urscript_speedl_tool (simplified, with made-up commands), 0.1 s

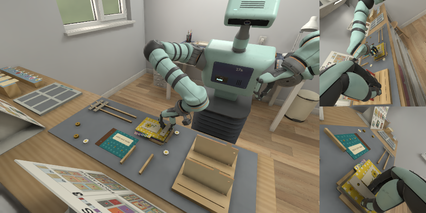R 38 466 491, -2 100 0, -88 -2 47, 17, tips 13 24 105, 18 53 105, 3 54 105. L 367 293 478, 0 100 0, 100 0 6, 0, tips 12 -34 104, 18 -42 105, 4 -41 105. Base. Camera 1345, 1 58 81, 100 -2 0

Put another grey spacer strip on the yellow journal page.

right: speedl(in_tool([0.001, 0.001, 0.022, 0.00, 0.00, 0.00]), a=5)
right: rq_move(249)
right: set_thumb([0.000, 0.000, 0.000])
right: set_index([0.000, 0.000, 0.000])
right: set_middle([0.000, 0.000, 0.000])
left: speedl(in_tool([0.000, 0.000, 0.000, 0.00, 0.00, 0.00]), a=5)
left: rq_move(255)
left: set_thumb([0.000, 0.000, 0.000])
left: set_index([0.000, 0.000, 0.000])
left: set_middle([0.000, 0.000, 0.000])
set_base([0.000, 0.000, 0.00])
